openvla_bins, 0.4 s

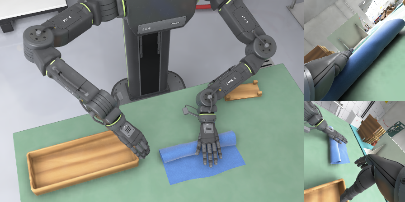R -58 140 1189, 0 55 83, 86 42 -29, 81, tips 12 -11 103, 18 89 104, 3 90 105, -10 90 102, -24 87 86. L 191 192 1329, 1 88 48, -3 -48 88, 24, tips 46 -87 63, 22 -120 82, 4 -129 86, -15 -122 82, -33 -104 71. Base. Camera 1207, 0 -55 -83

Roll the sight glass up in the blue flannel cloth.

128 128 128 128 128 128 255 128 128 128 128 128 128 128 128 128 128 128 128 128 128 128 140 163 105 128 128 128 81 129 129 128 128 128 128 128 128 128 128 128 128 128 128 128 128 128 128
